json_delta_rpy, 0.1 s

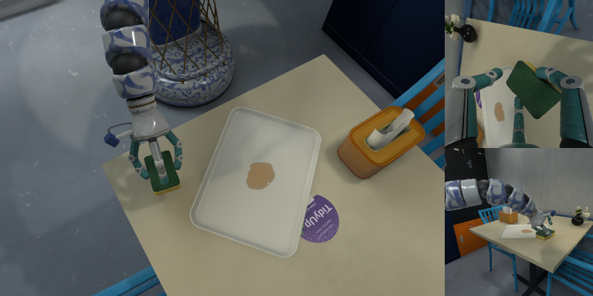R 901 -530 107, 68 -15 -72, -70 16 -69, 66, tips 0 -40 147, 36 20 147, -36 21 147. Camera 1200 -596 780, -37 29 -88, 54 84 5

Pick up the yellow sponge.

{"arm": {"position": {"x": 13.7, "y": 20.7, "z": 0.0}, "grip": 0.44}}
